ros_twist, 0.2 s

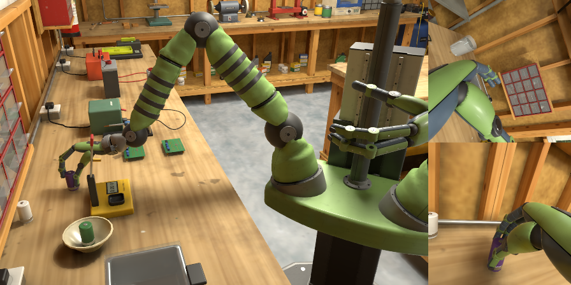R 452 -789 44, 44 -34 -83, 15 -88 44, 33, tips 14 18 147, 23 65 144, 6 66 144. L 509 14 452, 2 -100 6, -96 -1 27, 118, tips 15 27 141, 23 -110 144, 6 -110 144. Camera 1118 104 680, -78 -44 -45, -49 87 -1

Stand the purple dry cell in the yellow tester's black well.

right_twist: {linear: {x: -0.004, y: 0.013, z: 0.091}, angular: {x: 0.00, y: 0.00, z: 0.00}}
right_gripper: {position: 0.018}
right_thumb: {thumb_x: 0.000, thumb_y: 0.000, thumb_z: 0.000}
right_index: {index_x: 0.000, index_y: 0.000, index_z: 0.000}
right_middle: {middle_x: 0.000, middle_y: 0.000, middle_z: 0.000}
left_twist: {linear: {x: 0.000, y: 0.000, z: 0.000}, angular: {x: 0.00, y: 0.00, z: 0.00}}
left_gripper: {position: 0.118}
left_thumb: {thumb_x: 0.000, thumb_y: 0.000, thumb_z: 0.000}
left_index: {index_x: 0.000, index_y: 0.000, index_z: 0.000}
left_middle: {middle_x: 0.000, middle_y: 0.000, middle_z: 0.000}
